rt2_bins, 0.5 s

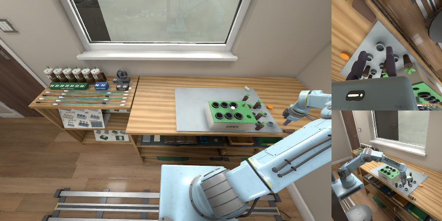R 422 -519 105, -4 -15 -99, -84 54 -4, 46. Base. Camera 16 187 698, 63 2 -78, 3 -100 0

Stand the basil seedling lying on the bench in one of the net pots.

0 119 76 117 126 135 199 91 128 128 128
